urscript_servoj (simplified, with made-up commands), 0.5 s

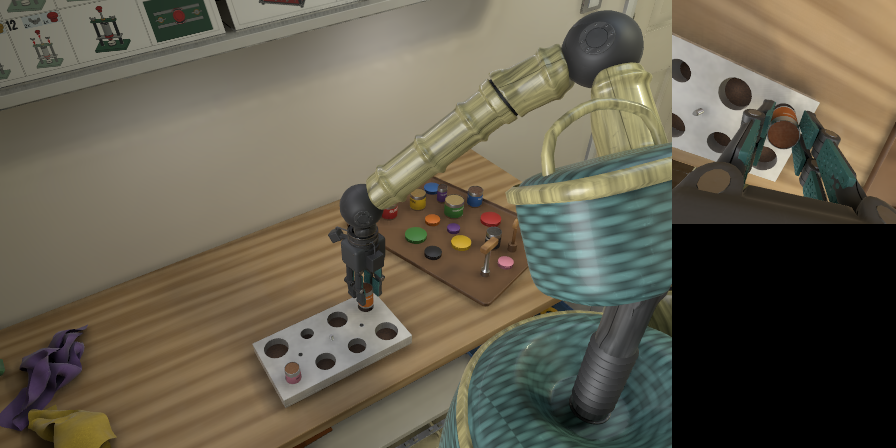R joints 134 11 47 114 -54 -50 56, 599 68 85, 1 1 -100, 30 -95 0, 32. Torso joints 518. Camera -193 346 949, 75 -21 -63, -32 -94 -7
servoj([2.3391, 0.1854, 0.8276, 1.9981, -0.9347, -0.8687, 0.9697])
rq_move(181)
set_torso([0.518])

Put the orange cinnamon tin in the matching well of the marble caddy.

servoj([2.3184, 0.1616, 0.7991, 2.0020, -0.9570, -0.8244, 0.9847])
rq_move(204)
